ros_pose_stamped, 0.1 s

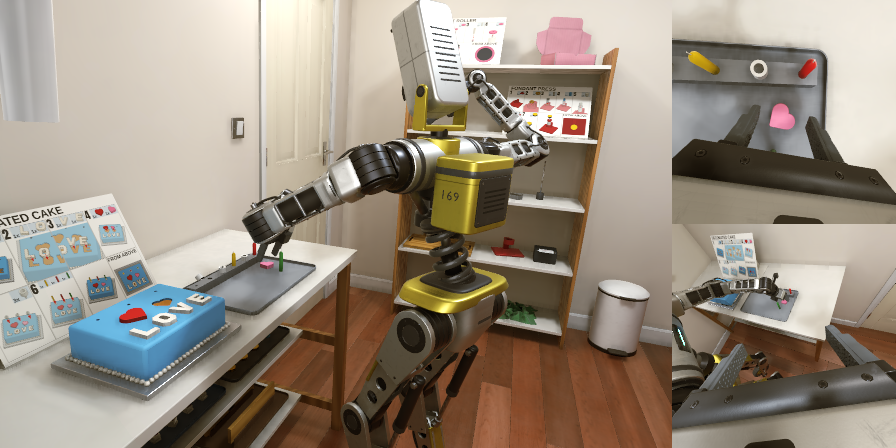R 303 -279 486, 40 67 -62, 83 -55 -5, 110. L 548 157 47, 40 12 -91, 27 -96 0, 65. Base. Camera -621 931 527, 71 -65 -26, -67 -74 4
right_pose: {position: {x: 0.3029, y: -0.2791, z: 0.4861}, orientation: {x: -0.798, y: -0.418, z: -0.371, w: 0.225}}
right_gripper: {position: 0.1100}
left_pose: {position: {x: 0.5480, y: 0.1568, z: 0.0472}, orientation: {x: -0.968, y: -0.132, z: -0.211, w: 0.031}}
left_gripper: {position: 0.0646}
base: {forward: 0.0000, left: 0.0000, turn_left: 0.000}

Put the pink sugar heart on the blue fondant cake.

left_pose: {position: {x: 0.5462, y: 0.1556, z: 0.0432}, orientation: {x: -0.968, y: -0.132, z: -0.211, w: 0.030}}
left_gripper: {position: 0.0536}
base: {forward: 0.0001, left: 0.0000, turn_left: 0.000}
